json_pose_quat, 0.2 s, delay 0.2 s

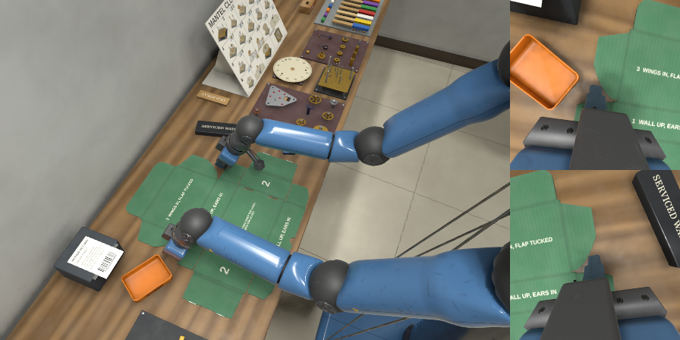R 701 -147 841, 44 -1 -90, -2 -100 0, 0. L 706 161 842, 44 -1 -90, -1 -100 0, 0. Base. Camera 350 492 1806, 20 -55 -81, -93 -36 1
{"right": {"position": [0.701, -0.147, 0.841], "rotation": [0.003, 0.974, -0.007, 0.227], "gripper": 0.000}, "left": {"position": [0.706, 0.161, 0.842], "rotation": [0.002, 0.974, -0.007, 0.225], "gripper": 0.000}, "base": [0.000, 0.000, 0.000]}

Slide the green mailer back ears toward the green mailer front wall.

{"right": {"position": [0.652, -0.147, 0.835], "rotation": [0.002, 0.974, -0.007, 0.228]}, "left": {"position": [0.657, 0.162, 0.836], "rotation": [0.001, 0.974, -0.007, 0.225]}}
